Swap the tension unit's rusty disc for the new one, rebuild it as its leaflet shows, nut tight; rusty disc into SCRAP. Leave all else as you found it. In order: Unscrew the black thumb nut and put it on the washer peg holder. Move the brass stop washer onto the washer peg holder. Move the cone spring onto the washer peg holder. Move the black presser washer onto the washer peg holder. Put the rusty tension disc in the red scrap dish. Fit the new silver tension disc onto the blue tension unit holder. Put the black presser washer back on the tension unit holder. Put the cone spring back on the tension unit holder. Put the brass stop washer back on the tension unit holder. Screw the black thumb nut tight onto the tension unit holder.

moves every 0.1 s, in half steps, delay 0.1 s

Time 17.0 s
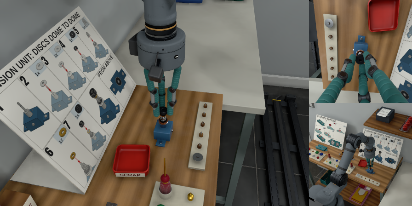C540 R501605375500600500431500428024e546496360

R500500500500388500500
R502500500500388500500
R502500500500388500500
R502500500500390500500
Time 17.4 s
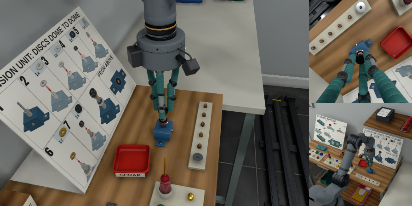C540 R501605374500600500507500400024e547497361

R502500500500388500500
R502500500500390500500
R502500500500390502500
R500500500500390502500
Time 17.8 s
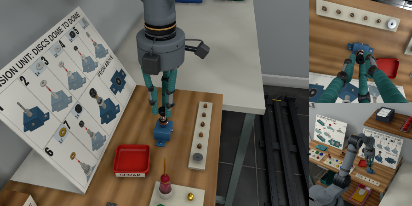C540 R501605374501600500572500431024e548497362

R500502500500390500500
R500502500500390500500
R500502500500388500500
R500502500502388500500
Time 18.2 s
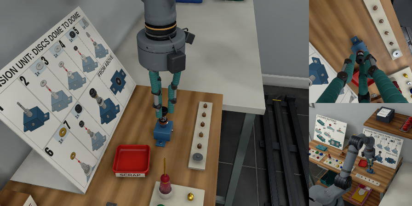C540 R502605374500600500600500506023e548498364

R500502500502396500500
R500502500500434500500
hold
hold
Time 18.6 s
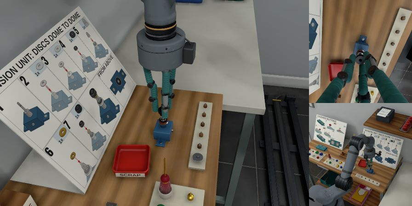C540 R502605375500600500572500569024e549498365

hold
R500502500500546500510
R500502500500594500508
R500502500500612500500
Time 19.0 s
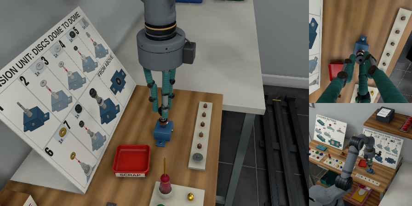C540 R502605374500600500585500552027e549498364

R498500500500610502500
R500498500500610500500
R500498500500612500500
R500500500500612500500
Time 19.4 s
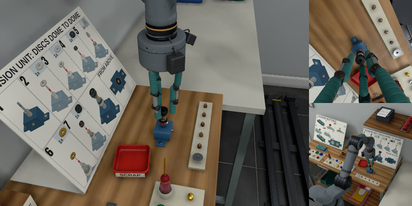C540 R502605374500600500596500472032e548497363

R500500500500612500500
R500500500500610500500
R500500500500610500500
R500500500500612500500
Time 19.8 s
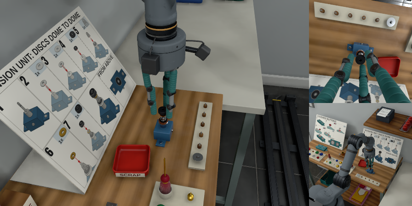C540 R502605374500600500543500410032e547496362

R500500500500612500500
R500500500500610500500
R500500500500610500500
R500500500500612500500
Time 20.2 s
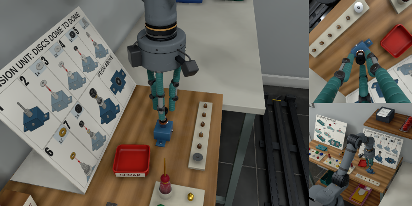C540 R502605374500600500462500407032e547496360

R500500500500612500500
R500500500500612500500
R500500500500612500500
R500500500500610500500
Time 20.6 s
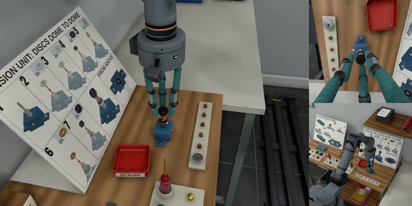C540 R502605374500600500410500457032e546496358

R500500500500610500500
R500500500500612500500
R500500500502610500500
R500500500502610500500
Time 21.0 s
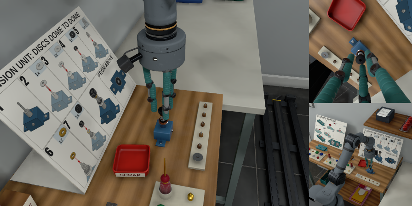C540 R502605374500600499408500538032e546497357

R500500500500612500500
R500500500500612500500
R500500500500610500500
R500500500500610500500e500500496
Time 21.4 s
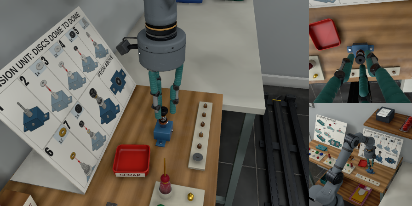C540 R502605375500600500467500594032e545497354

R500500500500596500486
R500500500500518500500
R500500500502434500500
R500500500502396500500
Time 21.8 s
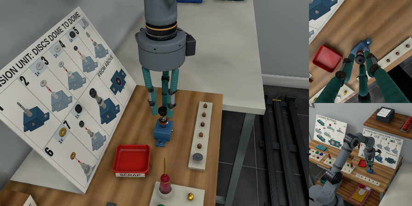C540 R502605374500600500520500598026e545498354

R500500500500388500500
R500500500500388500500
R500500500500388500500
R500498500500390500490
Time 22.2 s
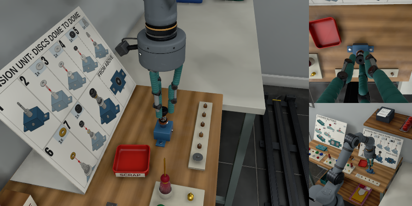C540 R502605374500600500435500576024e546496356

R500498500500390500500
R500498500500390500500
R500498500502388500500
R500498500502388500500
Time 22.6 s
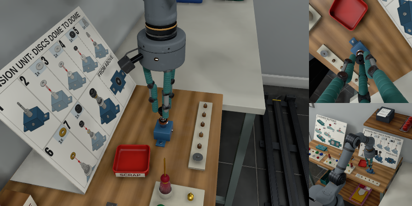C540 R502605374500600500401500513024e546496357

R500498500502390500500
R500500500500390500500
R500500500500388500500
R500500500502390500500
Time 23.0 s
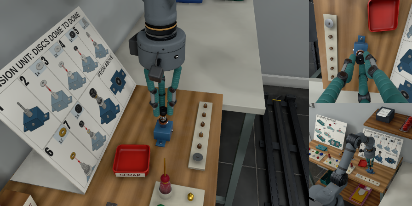C540 R501605374500600500431500428024e546496360

R500500500502390500500
R500500500500388500500
R500500500500388500500
R500500500502388500500
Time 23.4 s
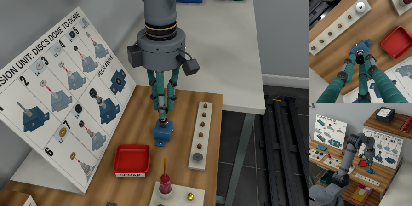C540 R501605374500600500497500400024e547496361

R500500500502390500500
R500500500500390500500
R500500500500390500500
R500500500502388500500
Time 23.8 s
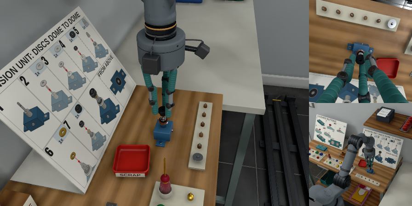C540 R501605374500600500579500439024e548497363

R500500500500388500500
R500500500500390500500
R500500500500390502500
R500500500500388502500
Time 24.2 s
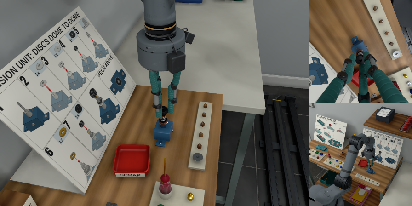C540 R502605375500600500600500507024e548498364

R500500500502396500500
R500500500500436500500
hold
R500500500500496500500
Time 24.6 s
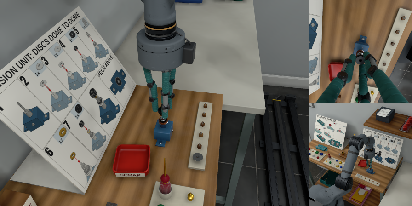C540 R502605375500600500572500570024e549498365

hold
hold
R500500500500546500510
R500500500500594500508
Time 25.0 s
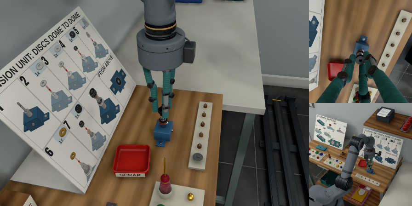C540 R502605375500600500574500567024e549498365

R500500500500610500500
R500500498500610500500
R500500500500612500500
R500500500500612500500
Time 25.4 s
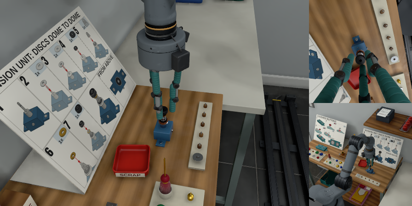C540 R502605374500600500600500492032e548497364

R500500500500610500500
R500500500500610500500
R500500500500612500500
R500500500500610500500
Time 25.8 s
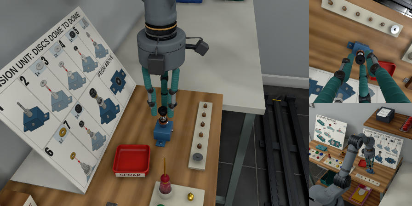C540 R502605374500600500561500421032e548496362

R500500500500610500500
R500500500500612500500
R500500500500612500500
R500500500500610500500
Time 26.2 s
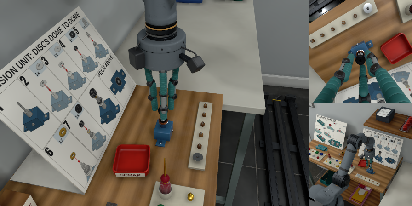C540 R502605374500600500492500400032e547496361

R500500500500610500500
R500500500500610500500
R500500500500610500500
R500500500500610500500
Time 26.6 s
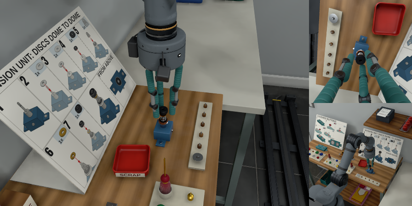C540 R502605374500600500415500447032e546496359

R500500500500612500500
R500500500500610500500
R500500500500612500500
R500500500500610500500
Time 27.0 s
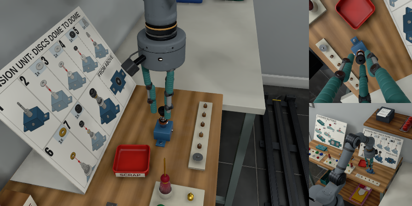C540 R502605374500600500402500518032e546496357

R500500500500610500500
R500500500500612500500
R500500500500612500500
R500500500500610500500
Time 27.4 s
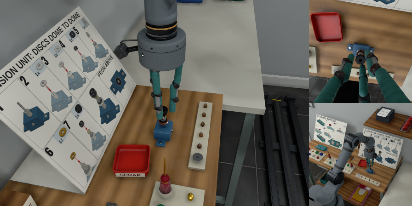C540 R502605374500600500448500585032e545497355

R500500500500610500500
R500500500500596498486
R500500500500518498500
R498500500502434500500
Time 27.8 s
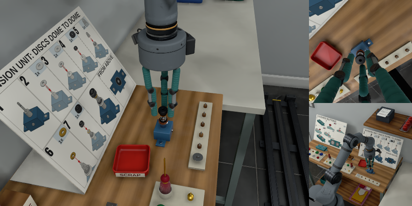C540 R502605374500600500525500597030e545498353

R500500500502396500500
R500498500500390500500
R500498500500390500500
R500498500500388500500
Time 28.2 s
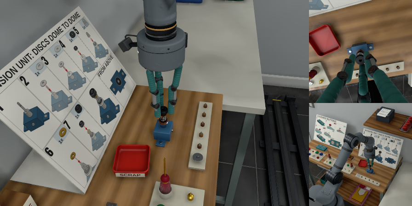C540 R502605374500600500462500592024e545497354

R500498500500388500490e504496518
R500498500500388500500
R500498500500390500500
R500498500500390500500
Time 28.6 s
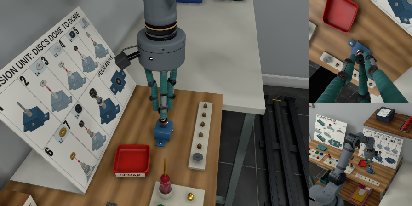C540 R502605375500600500406500533024e546496357

R500498500500388500500
R500498500500388500500
R500498500500388500500
R500498500502390500500
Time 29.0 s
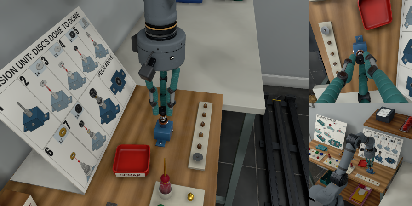C540 R501605375500600500418500443023e547496360

R500498500502388500500
R500498500500390500500
R500498500500390500500
R502498500502390500500
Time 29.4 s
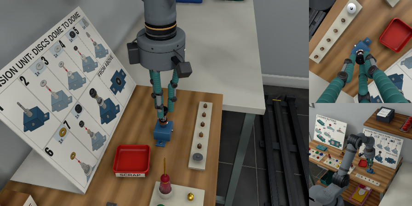C540 R501605374500600500486500401023e547497361

R500498500500388500500
R500498500500390500500
R500500500502390500500
R500498500500388500500
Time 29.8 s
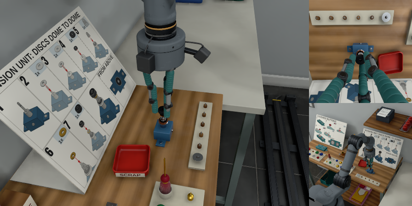C540 R501605374500600500564500423023e548497363

R500498500500388500500
R500496500502390500500
R502496500500390500500
R502496500500390500500
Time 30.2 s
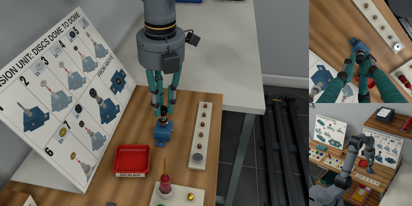C540 R501605374500600500599500486023e549497364

R500496500500388500500
R500496500500396500500
R500498500500436500500
R500500500500478500500
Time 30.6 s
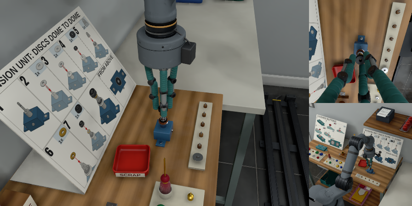C540 R502604374500600500578500563023e550498365

R500500500500496500500
hold
hold
R500496500
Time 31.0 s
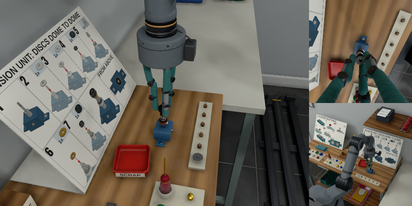C540 R502604374500600500571500570023e550498365

R504492502500504500500
R526488514500528500500
R554490528500554500500
R576500540498566500500
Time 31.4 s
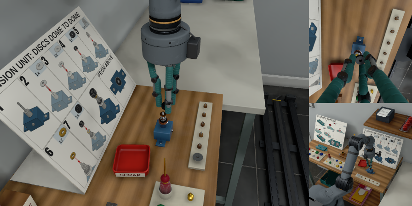C540 R507602377500600501584500554023e555494366

R588512546498568500500
R590526546500566498500
R582538542500566498500
R560546530500568498500
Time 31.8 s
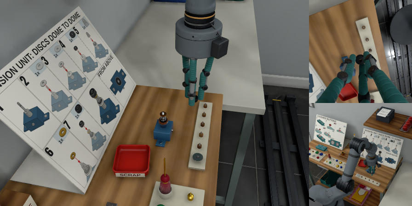C540 R524606386500600500599500513023e563490371

R534544518500562500500
R514528508500538500500
hold
R500500500500502498500
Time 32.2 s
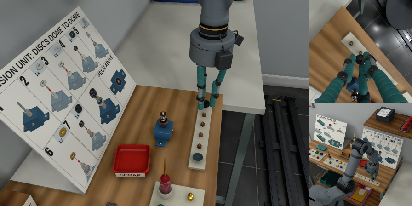C540 R531613389500600500597500477023e563491376

hold
hold
R500520500
R500538500
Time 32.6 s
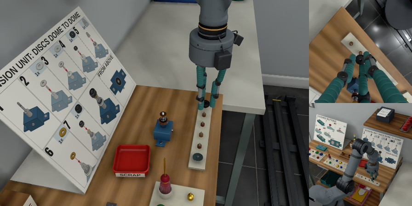C540 R531614389500600500597500476023e562492376

R500540500
R500530500
R500514500
R500504500
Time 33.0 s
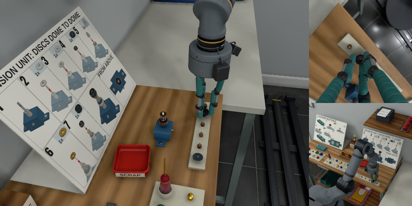C540 R531621389500600500597500476023e558496378

hold
hold
R500504500500500500510
hold
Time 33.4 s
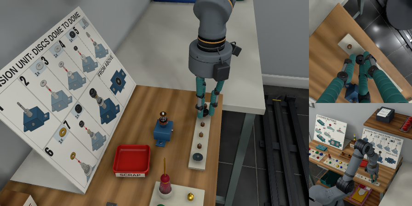C540 R531621389500600500597500476023e558496378

hold
hold
hold
hold
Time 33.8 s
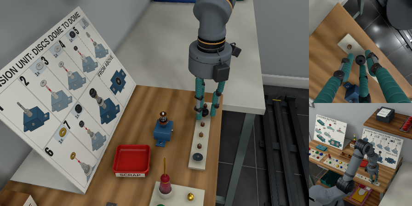C540 R531621389500600500597500476034e558496378

R500490500
R500474500
R492456496500500500493
R480444488
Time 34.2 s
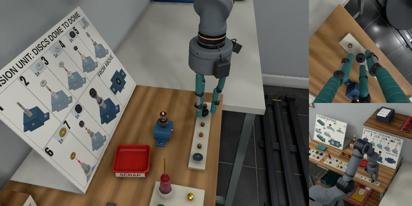C540 R530616389500600500597500476033e561493376

R456444476
R432450464
R414460456500500500500
R406472452
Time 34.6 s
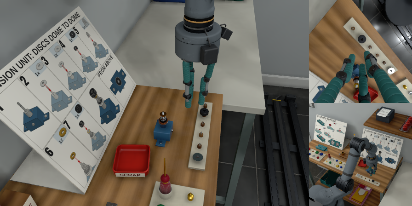C540 R519606383500600500597500476027e561491371

R412486456
R432502464
R458516478
R482522492
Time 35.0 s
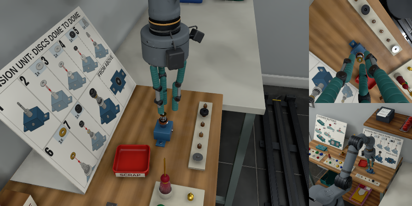C540 R502605374501600500597499476027e549497364

R496522500
R500518500
hold
R500504500
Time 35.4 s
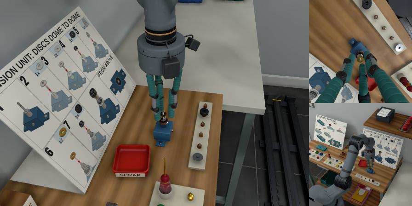C540 R502608374500600500597500476027e547499364

hold
hold
hold
R500500500500500500483
hold
